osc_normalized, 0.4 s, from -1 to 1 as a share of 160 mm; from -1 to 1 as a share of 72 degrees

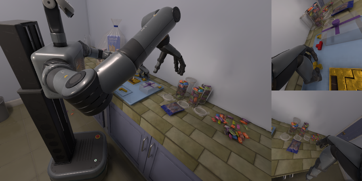R 566 -205 1119, 1 0 -100, 100 0 1, 96, tips 17 -11 123, 29 104 124, 6 105 125, -18 105 121. L 623 348 783, 0 1 -100, -91 41 0, 12, tips 17 -27 108, 26 -66 109, 6 -44 75, -13 -40 66. Base. Camera 304 -714 1345, 19 82 -54, 98 -17 8

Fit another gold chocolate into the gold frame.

[0.000, 0.000, 0.000, 0.000, 0.000, 0.000, -1.00, 0.000, 0.000, 0.000, 0.000, 0.000, 0.000, 0.000, 0.000, 0.000, 0.000, 0.000, 0.000, -0.004, 0.003, -0.068, 0.003, 0.001, 0.003, 0.75, 0.000, 0.000, 0.000, 0.000, 0.000, 0.000, 0.000, 0.000, 0.000, 0.000, 0.000, 0.000, 0.000, 0.000, 0.000]
